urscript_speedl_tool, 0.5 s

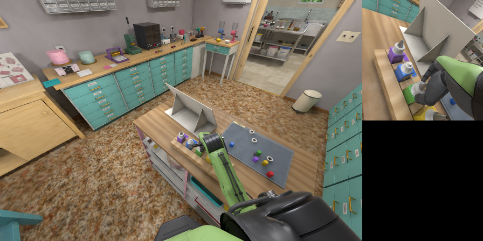R 113 594 371, 0 100 0, 6 0 100, 21, tips 15 21 124, 15 70 125, 7 45 69, -11 42 61. Base. Head -17 46. Camera 709, 0 72 70, 100 0 0

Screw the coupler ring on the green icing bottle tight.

speedl(in_tool([0.000, 0.000, 0.000, 0.00, 0.00, 0.00]), a=5)
rq_move(237)
set_thumb([-0.031, 0.025, 0.000])
set_index([0.032, -0.025, -0.001])
set_middle([0.000, 0.000, 0.000])
set_ring([0.000, 0.000, 0.000])
set_base([0.000, 0.000, 0.000])
set_head([0.00, 0.00])
